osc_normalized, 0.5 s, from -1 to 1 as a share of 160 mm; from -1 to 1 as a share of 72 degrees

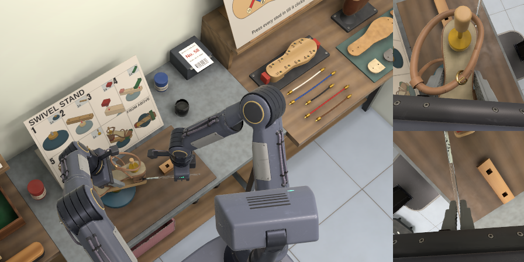R 414 -151 920, -1 0 -100, 82 -57 -1, 5. L 529 10 927, -21 -46 -86, -91 41 0, 51. Base. Camera -161 325 2590, 35 -32 -88, -62 -78 4

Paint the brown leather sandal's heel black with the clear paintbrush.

[0.387, -0.178, -0.011, -0.004, 0.000, 0.393, 1.00, 0.000, 0.000, 0.000, 0.000, 0.000, 0.000, 0.41, 0.000, 0.000, 0.000]
